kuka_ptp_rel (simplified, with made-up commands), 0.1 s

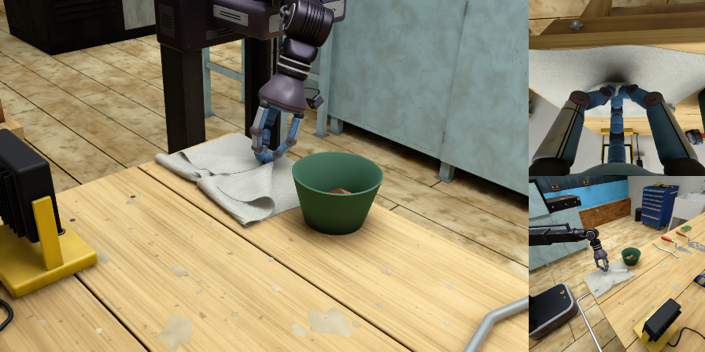R joints 38 143 145 -19 -77 -3, 617 -547 879, -2 -39 -92, 84 -50 19, 0, tips 0 -8 146, 6 5 146, -5 3 147. Torso joints 625. Camera 1331 -1199 1369, -64 59 -49, 67 74 1

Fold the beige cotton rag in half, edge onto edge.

PTP_REL {A1 0.01, A2 0.7, A3 0.7, A4 0.66, A5 -0.40, A6 -0.14}
